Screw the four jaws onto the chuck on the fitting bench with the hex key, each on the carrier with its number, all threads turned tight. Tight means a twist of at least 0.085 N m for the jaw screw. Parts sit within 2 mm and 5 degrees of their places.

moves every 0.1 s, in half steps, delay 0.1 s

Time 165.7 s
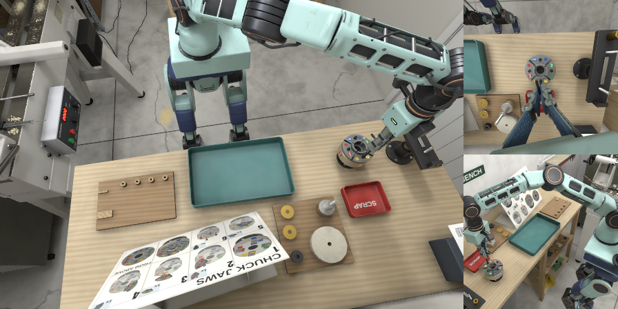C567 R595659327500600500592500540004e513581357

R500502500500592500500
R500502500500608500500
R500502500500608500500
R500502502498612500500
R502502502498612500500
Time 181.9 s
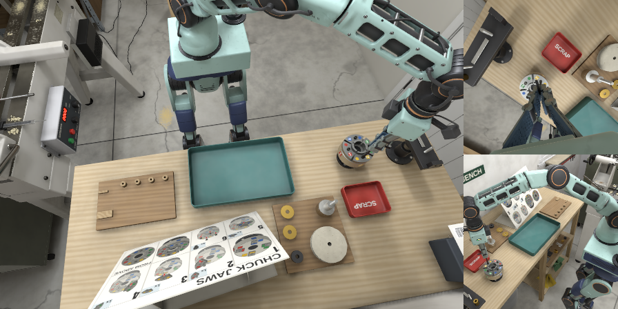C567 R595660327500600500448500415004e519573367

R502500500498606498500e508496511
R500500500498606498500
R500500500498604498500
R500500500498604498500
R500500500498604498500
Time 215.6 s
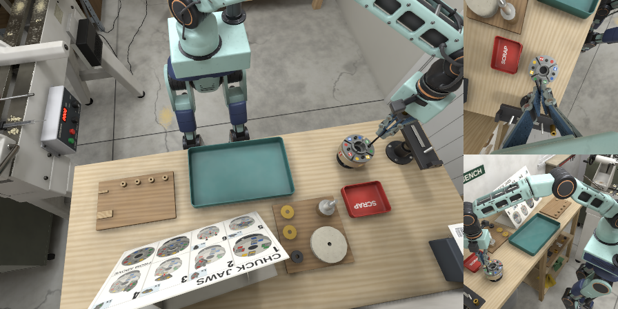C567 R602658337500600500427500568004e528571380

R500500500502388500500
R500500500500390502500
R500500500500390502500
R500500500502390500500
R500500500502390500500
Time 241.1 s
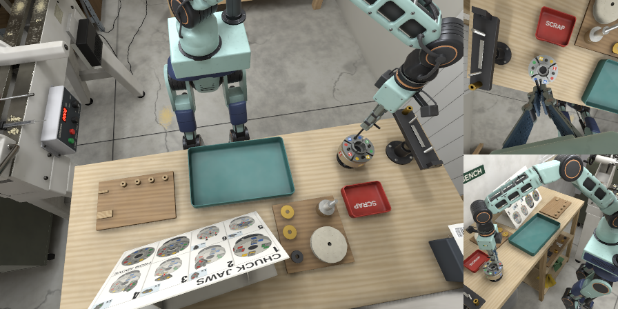C567 R592657344500600500430500428004e516561377

R500502500502390502500
R500502500502390502500
R502500500500392500500
R500500500500390500500e485512472
R500500500500390500500
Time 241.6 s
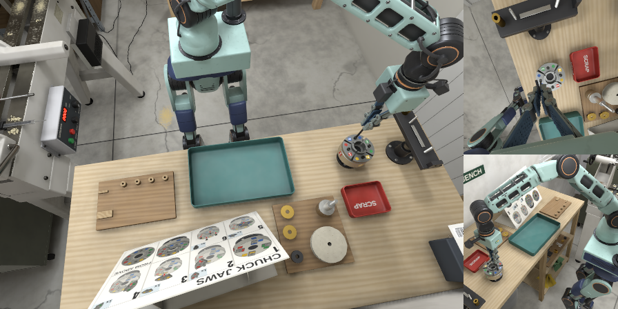C567 R592657344500600500537500407004e512564369

R500500498502390502500
R500500500502390502500
R500500500500390500500
R498502502500398500500
R500504502500436500500
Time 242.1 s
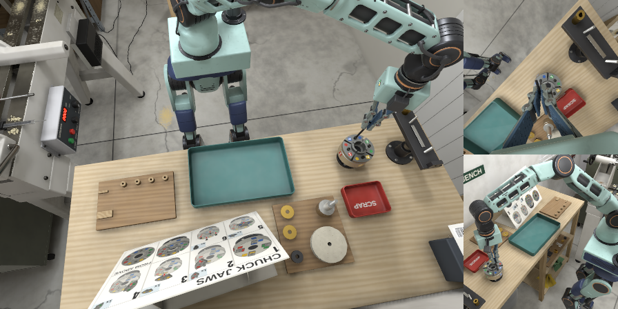C567 R592657344500600500597500475004e510567364

R502508500
R502510500
R500510500500500500500
R500508500
hold
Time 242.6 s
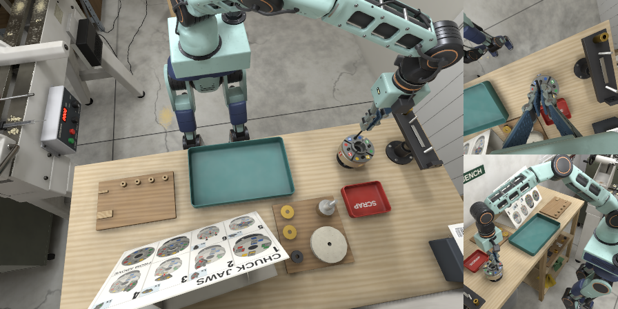C567 R592659344500600500600500503004e509569363

hold
R500502500500546500500
R500502500500592500500
R500502500500610500500e509488519
R500502500498610500500
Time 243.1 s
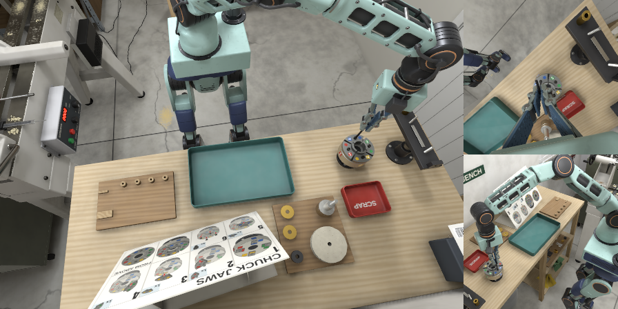C567 R592660344500600500587500451004e511567366

R500502500498610500500
R500502500500610500500
R500502500500612498500
R500502500498610500500
R500502500498610500500
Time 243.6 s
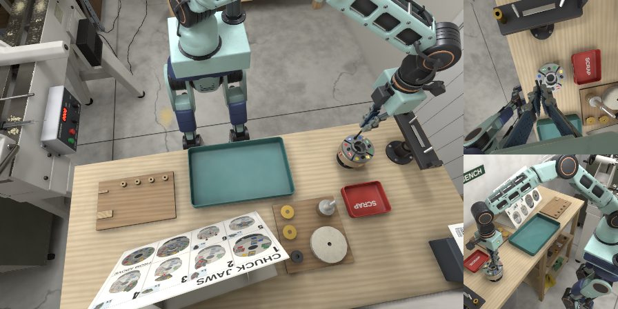C567 R592660344500600500501500400004e514563372

R500500500498610500500
R500500500498608500500
R500500500498608500500
R500500500498612498500
R498500500498610498500e509496517
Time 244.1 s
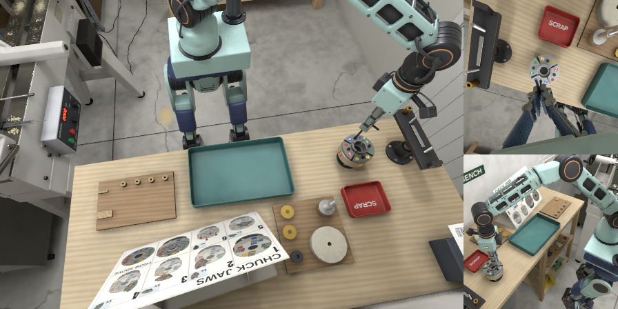C567 R592660344500600500420500440004e517561378

R500500500498610500500
R500500500500610500500
R498500500498610500500
R498500500498610500500
R498500500498610500500
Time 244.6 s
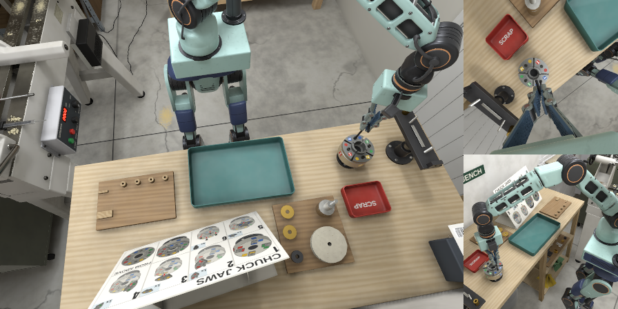C567 R592660344500600500408500540004e520560383

R498500500498610500500
R498498500498610500500
R498498500498600500500
R498490500498554502500
R498484500498498502500
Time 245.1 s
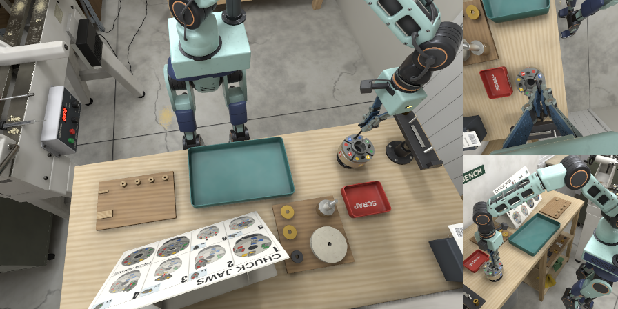C567 R592659344500600500481500598004e524560390

R498488500500446502500
R502496500502408502500
R502500498502394502500
R500500500502390500500
R500500502502390500500
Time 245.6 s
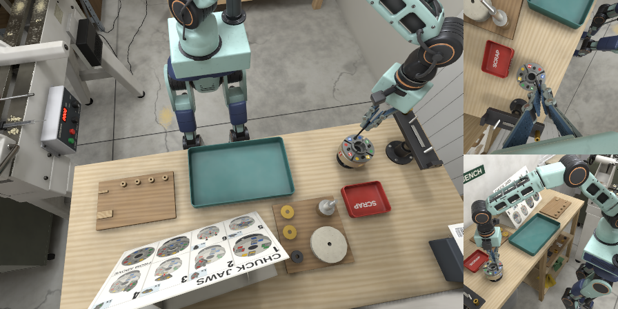C567 R592658344500600500417500555004e521559386

R500500500502390500500
R502500500502390502500
R500500500502390502500
R500500500502390502500
R500502500502390500500
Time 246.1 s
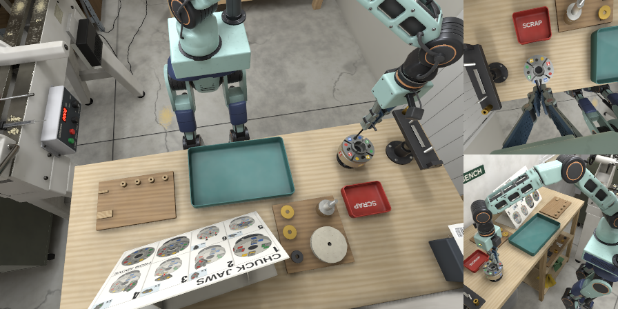C567 R592658344499600500411500455004e517561380

R500502500500392500500e483506472
R500500500500390500500
R500500500502390502500
R500500500502390502500
R500500500500390500500
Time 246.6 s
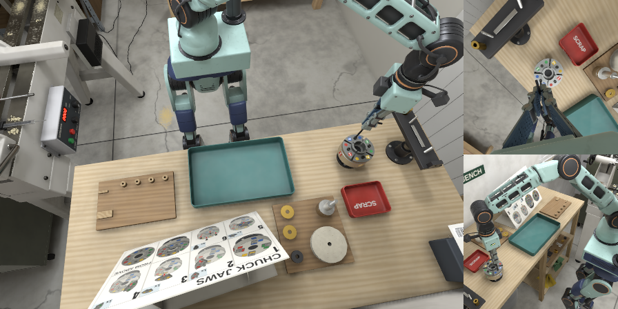C567 R592658344500600500494500400004e514563373

R500500500500390500500
R500500500502390502500
R500500500502392502500
R500500500500390500500
R500502500500396500500
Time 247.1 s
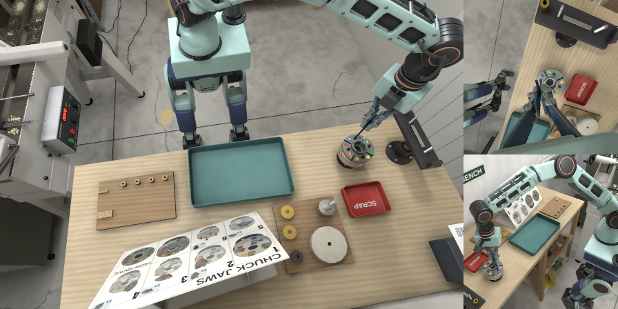C567 R592658344500600500583500445004e511566367

R500506500500436500500
R500508500
R500510500
R500510500500500500500
R500508500
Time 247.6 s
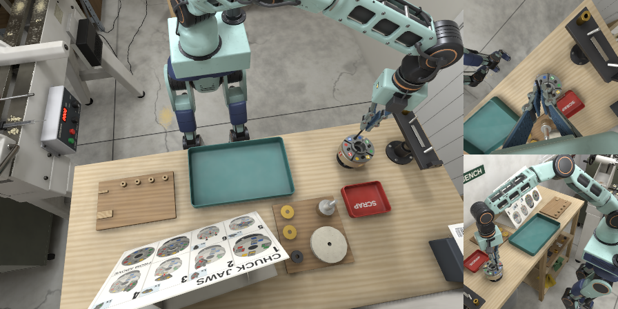C567 R592659344500600500595500470004e510567365

hold
hold
R500502500500546500500
R500502500500592500500e508492513
R500502500500608500500
R500502500500610500500
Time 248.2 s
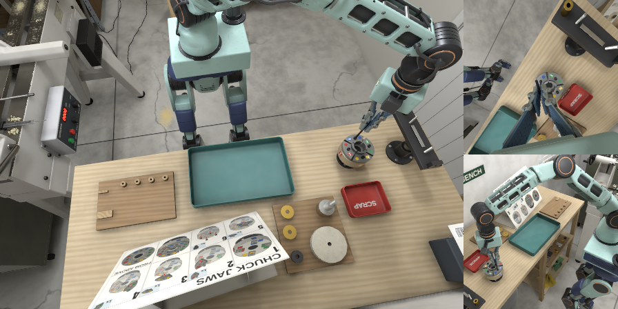C567 R592660344500600500574500432004e511566367

R500502500498610500500
R500502500498608500500
R500502500498608500500
R500502500500610500500
R500500500498610500500
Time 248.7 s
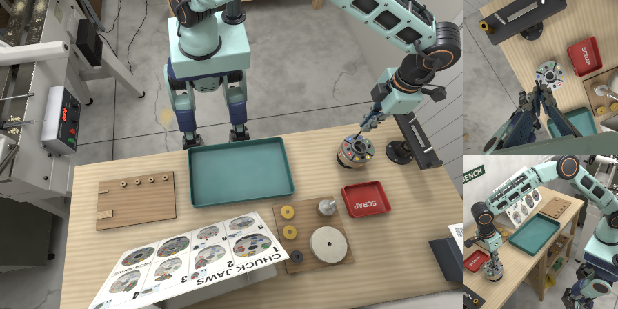C567 R592660344500600500479500402004e515563374

R500500500498610500500
R500500500498610500500
R500500500498610500500
R498500500498608500500
R498500500498608500500
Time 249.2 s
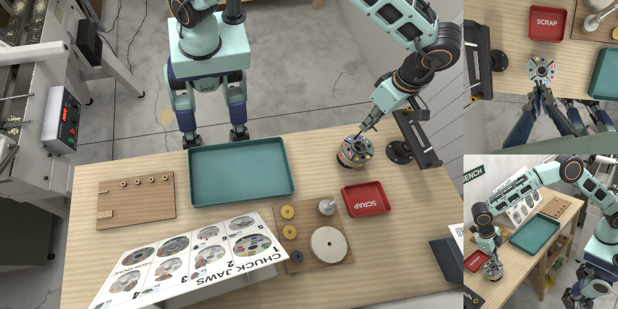C567 R592660344500600500405500469004e519561381

R498500500498608500500
R498500500498608500500
R498500500498610500500
R498500500498608500500e511500516
R498500500498608500500
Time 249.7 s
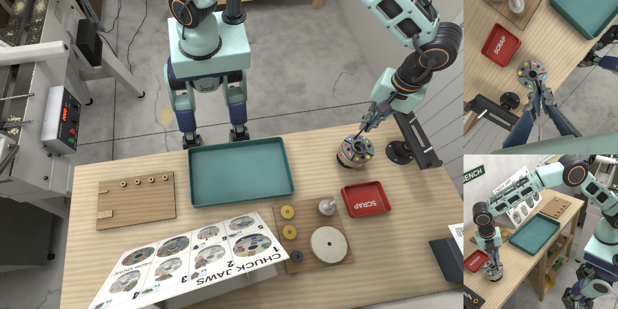C567 R592660344501600500419500558004e521560386

R498498500498610500500
R498498500498610500500
R498498500498600502500
R498490500500554502500
R498484500500500502500
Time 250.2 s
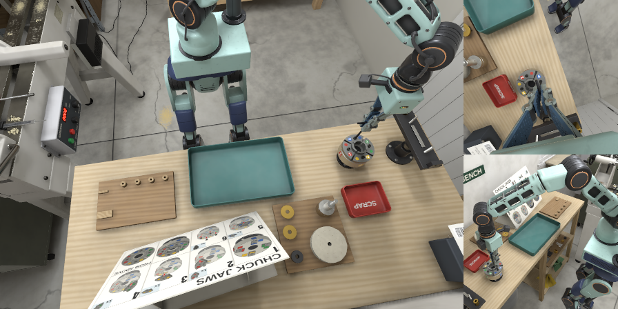C567 R592660344501600500506500600004e525560391

R498486500500448502500
R502496502500412500500
R502502500502400500500
R500500500502398502500
R500500498502396502500
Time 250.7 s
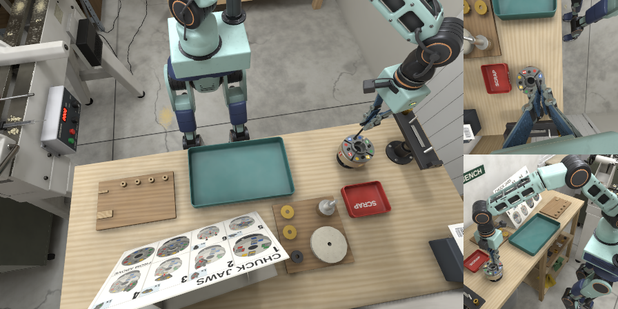C567 R592658344500600500458500591004e523559389

R500500500502396500500
R500500500502398500500
R500500500500396500500
R500500500500398500500
R500500500502396502500
